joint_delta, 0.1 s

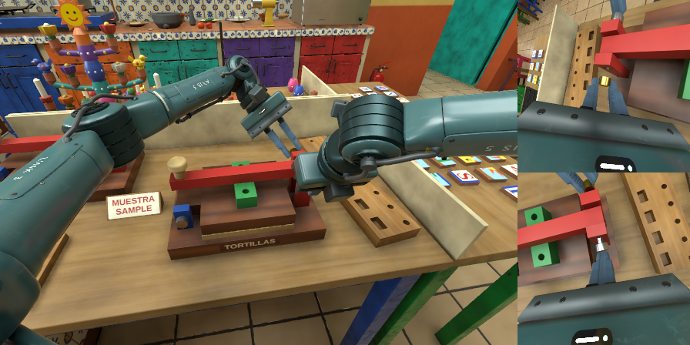R joints 114 15 -107 108 -101 59 70, 466 48 123, 46 25 -85, 48 -87 0, 0. L joints 86 27 -79 48 -52 89 40, 586 120 124, -18 -71 -68, -39 69 -61, 19. Torso joints 244. Base. Head 20 38. Camera 111 29 425, 74 27 -61, 34 -94 0

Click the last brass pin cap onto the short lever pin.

R495493501483504499489500 L498504500511500495505481 B500500500 E500500
